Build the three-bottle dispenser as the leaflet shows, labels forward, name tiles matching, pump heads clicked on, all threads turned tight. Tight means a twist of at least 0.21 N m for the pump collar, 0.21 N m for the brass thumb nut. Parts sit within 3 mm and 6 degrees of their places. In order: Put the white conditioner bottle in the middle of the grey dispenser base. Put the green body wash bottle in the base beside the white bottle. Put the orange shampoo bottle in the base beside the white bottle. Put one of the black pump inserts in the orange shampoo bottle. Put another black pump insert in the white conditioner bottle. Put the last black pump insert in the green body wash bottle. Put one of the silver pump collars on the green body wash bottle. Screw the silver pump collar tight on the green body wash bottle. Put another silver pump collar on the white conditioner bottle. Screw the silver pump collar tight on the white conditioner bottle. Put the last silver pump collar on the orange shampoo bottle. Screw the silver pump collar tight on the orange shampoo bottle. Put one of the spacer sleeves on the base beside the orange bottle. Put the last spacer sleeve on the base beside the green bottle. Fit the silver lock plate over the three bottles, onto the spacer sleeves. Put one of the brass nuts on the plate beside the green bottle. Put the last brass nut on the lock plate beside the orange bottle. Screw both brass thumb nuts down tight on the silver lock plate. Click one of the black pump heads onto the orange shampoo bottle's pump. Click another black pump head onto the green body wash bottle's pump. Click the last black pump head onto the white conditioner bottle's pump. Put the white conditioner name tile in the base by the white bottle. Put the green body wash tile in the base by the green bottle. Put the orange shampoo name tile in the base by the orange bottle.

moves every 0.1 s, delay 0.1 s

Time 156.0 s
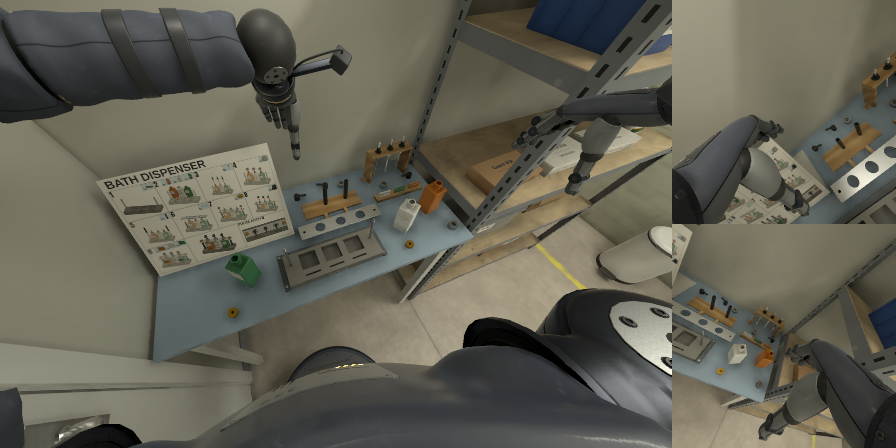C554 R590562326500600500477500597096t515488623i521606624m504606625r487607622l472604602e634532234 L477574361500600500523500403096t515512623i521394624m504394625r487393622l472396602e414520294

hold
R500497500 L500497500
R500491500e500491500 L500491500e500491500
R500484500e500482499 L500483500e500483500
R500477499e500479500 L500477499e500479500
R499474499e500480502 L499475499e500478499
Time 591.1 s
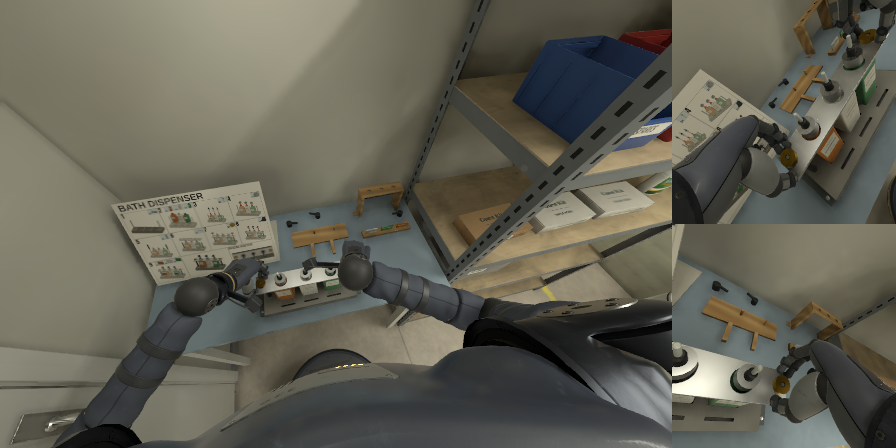C554 R511656322501600500506500600033t514522624i523570625m506571625r490540566l478539560e585623275 L446656308502600500483500401033t515477624i523429626m506429625r490460566l479461560e401618215

R500500500500492501500t501505499i500498500m500499500 L500500500500483501500t500488500i500512499m500511500
R499500501500498500500t501514497i500494499m500495499r500500498l501500499 Lt501491499i500505499m500504499l500500499
Rt500504500i500495500m500495500r499500500l501500500 L498501500t502484495i499508497m500506496r500500497l500500497
Rt500498500i500496500m500496500r500500501 Lt503474489i498512495m500510494l501500497
Rt501500500i500501500m500501500r500500501 Lt503473489i498515495m500512495r500500497
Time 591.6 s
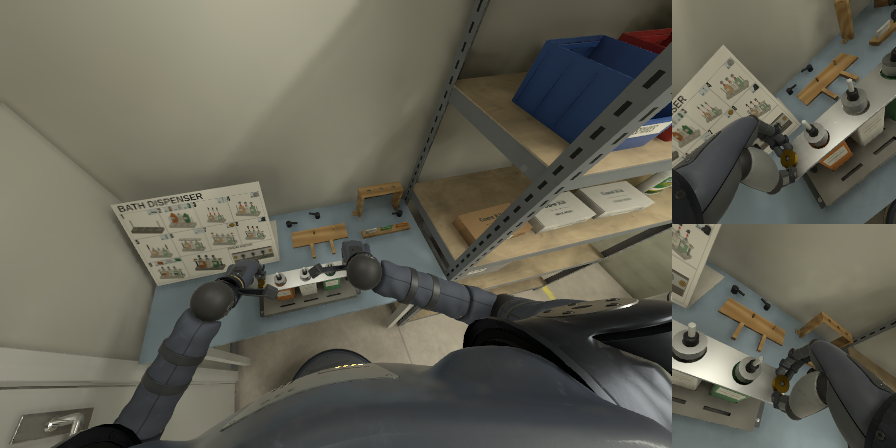C554 R511656322500600500494500600022t514528624i524565626m506565625r490540565l479539559e590620276 L446656308501600500506500400020t515470624i524434626m506435625r490460564l478461558e413624212

Rt502513496i499495498m500496497r500500499l500500499 Lt503472489i497518494m499513495r500500497l501499498
Rt503525492i498490497m500490496r500500497l500500497 Lm499513495l501499498
Rt504530489i498486496m499487495 Lr500500497l500500498
Rt504528489i498486495r500500497l501500497 Lt506477491i497516495m500508497r500500497l500500498
Rt504529489i498485495m499486495r500500497l501501498 Lt505482494i497513496m500504498l500500498
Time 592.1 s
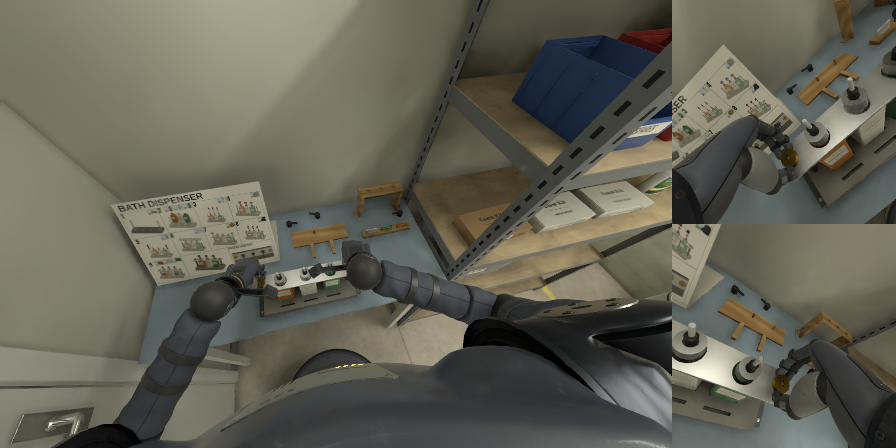C554 R511656322500600500494500600019t514530624i523564625m506564625r490540563l479539557e590620276 L446656308501600500506500400016t513468623i525435625m505439624r490460560l479460555e412624212

Rl501501498 Lr500499497l500499498
Rt505528489r500500497l500500498 Ll500499498
Rl500500498 Lt506482494
Rr500501497l500500498
L500500500500502500500t506480493i497515495m501506498r500499499l500499499
Rt506529488r500501498l500501498 L500500500500507500500t506477491i497516494m501507497
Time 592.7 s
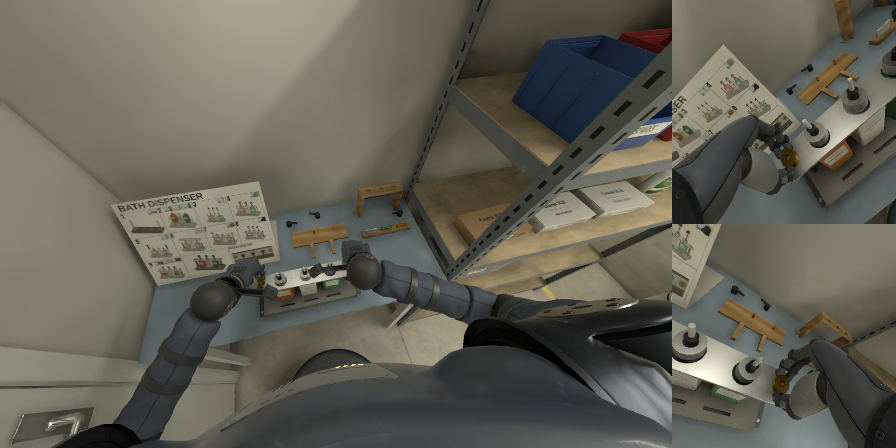C554 R511656322500600500494500600018t513530624i523564625m505564625r490540559l479540553e590620276 L446656308501600500506500400017t513468623i525435625m505438624r490459557l478459552e412624212

L501500500500510500500t507474490i497518494m500508497r500498499
L501500500500511500500t505482494i497514496m500505499
Rr500501499l500501499 L501500500500511500500t505480493i497515495m500505498
L502500500500511500500t504477491i497517494m500505498r499499500
L502500499500511500500t503474490i497519494m500507497
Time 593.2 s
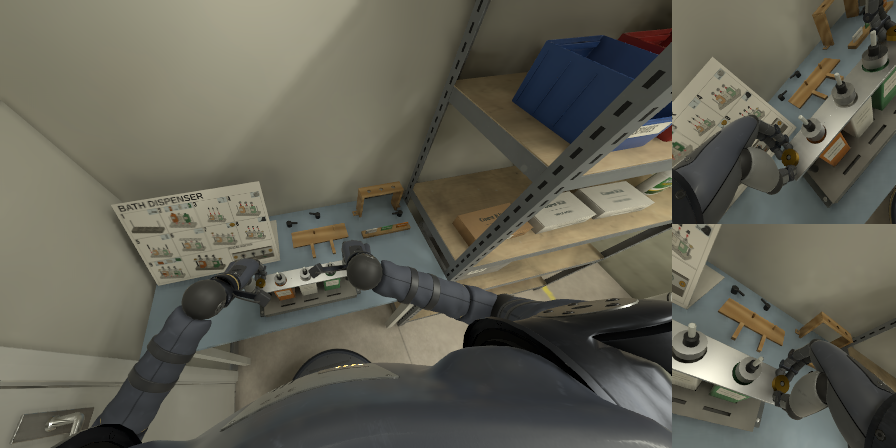C554 R511656322500600500494500600018t513530624i523564625m505564625r490541557l478541551e590620276 L446656308500600500489500401017t516468624i524434626m505439624r490457556l478458551e406621213

Rr499501499 L502500499500511499500t503473488i497519493
L502500499499512499500
L502500499499512500500t501473489i497520493
L503500499500509500500
hold
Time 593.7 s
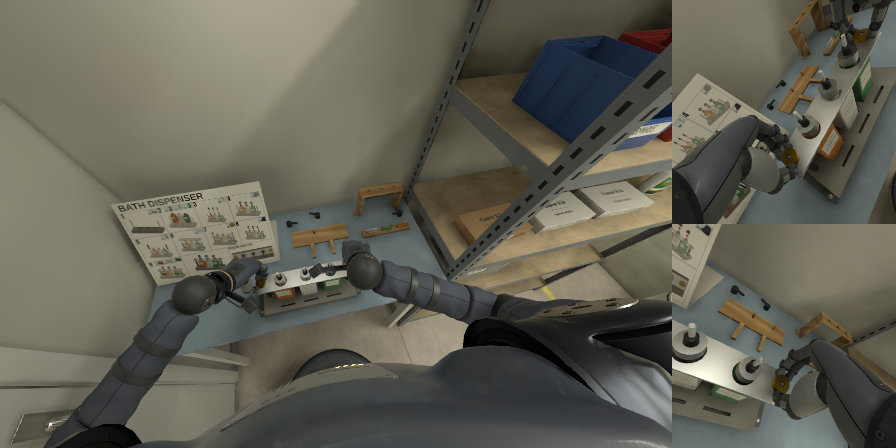C554 R511656322500600500494500600018t513530624i523564625m505564625r490542556l478542551e590620276 L445656308500600500468500405016t518467623i524433626m505440624r490457556l478458551e398617216

hold
R500500500500505500500
R500500500500509500500 Lt499474489m501505498
R500500500500511500500
R500500500500512500500
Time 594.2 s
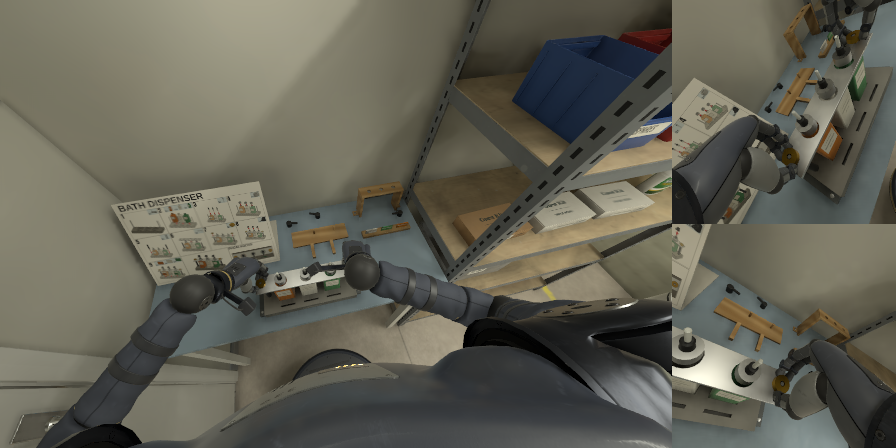C554 R511656322500600500501500600018t513530624i523564625m505564625r490542556l478542551e588621275 L445656308500600500466500406016t518467623i524433626m505440624r490457556l478458551e397616216

R500500500500512500500
R501500500500511500500e488505500 Lt498474489
R502500500500511500500t504525491i499489496m500487494r500501500
R502500500500511500500t503520493i499492497m501488495
R502500500500511500500t503523491i499491497m500487494
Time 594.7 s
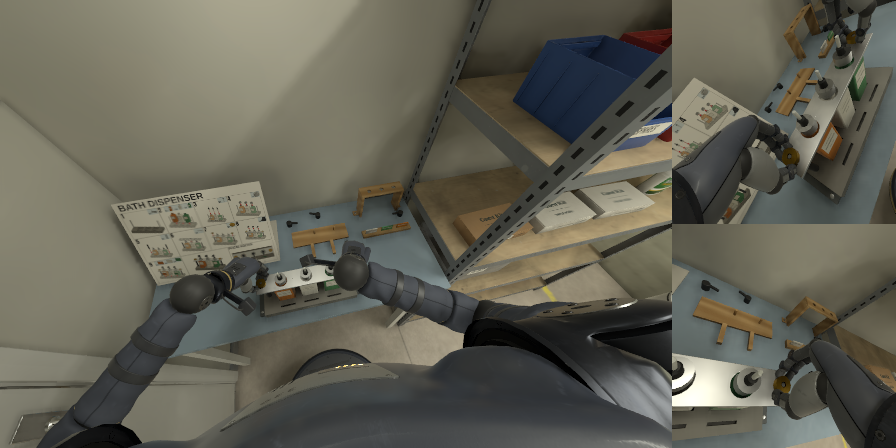C554 R511656322500600500522500598017t515531624i523562625m505565625r490542556l478542551e582624274 L445656308500600500466500406016t516467623i524433626m506440624r490457556l478458551e397616216

R502500499500511500500t504527489i498490496m500485493
R502500499500507500500t504528489i498489496
hold
Rm499484493
hold
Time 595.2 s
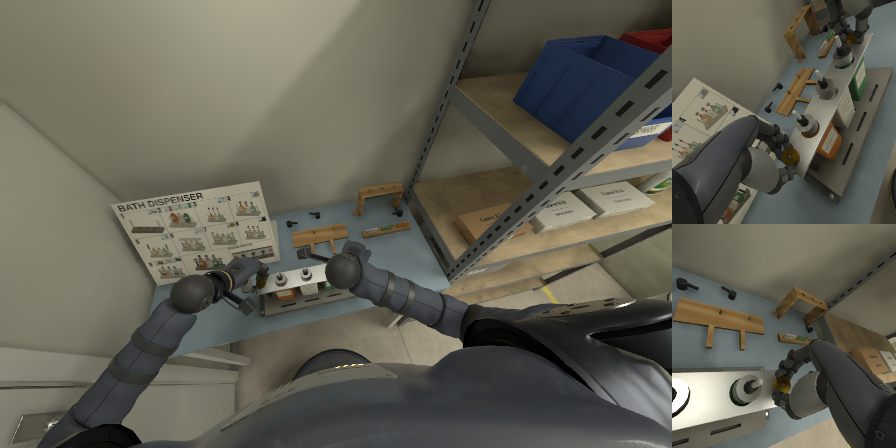C554 R511656322500600500535500594017t514531623i523561624m506565625r490543556l478542551e577626272 L446656308501600500466500406015t515467623i525433626m506440624r490457556l478458551e397616216

hold
L501499500500500500500
hold
Li496521492m500504498
hold
Rt504524491i498491497m499486494 Lt500478492i497518494m500503499
Rt502510497i499496499m500494498 Lt500491497i500508498m500502499
Rt500499500i500501500m500501500 Lt500501500i501500500m501500500
Rt500498500i500502500m500502500 L501500499t500502500i501498500m500498500
Rt500497500i500503500m500503500 Lt500502500i500497500m500497500
Rt500497500i500504500m500504500 Lt500503500i500496500m500496500
Rt500494500i500506500m500504500r500498503l500499503 Lt500507500i500495499m500492500r500502503l500501503
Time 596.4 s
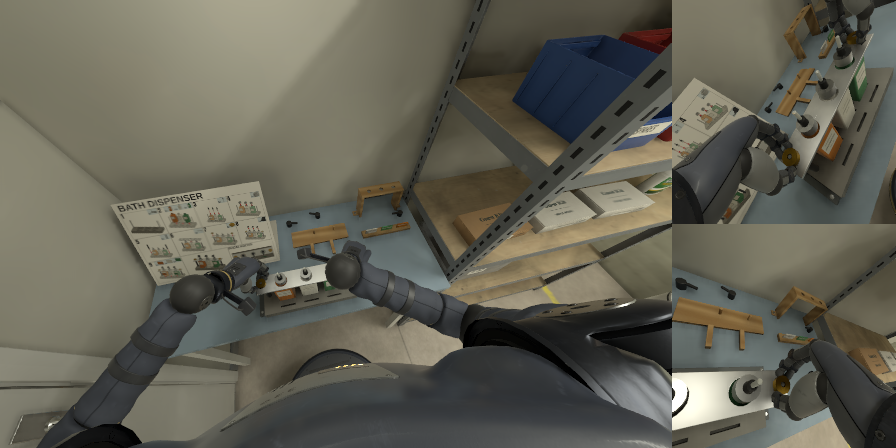C554 R511656322500600500535500593022t514528624i524564625m506568625r490543556l478542551e577626273 L445656308501600500466501406021t515470624i525431626m506438624r490457556l478458551e397616216

Rm500502500r500497504 Li500498500m500491501r500501503
Rt501497501r500498506l501498506 Lt500505501i499501500m500494501r500502506l501502506
Rl500499503 Lm500498501l500501503
R499499500500499500500r500500503l500500503 L500500500500499500500l500500503
R500499500500491500500r500500502l500500502 L501500500500491500500r500500502l500500502
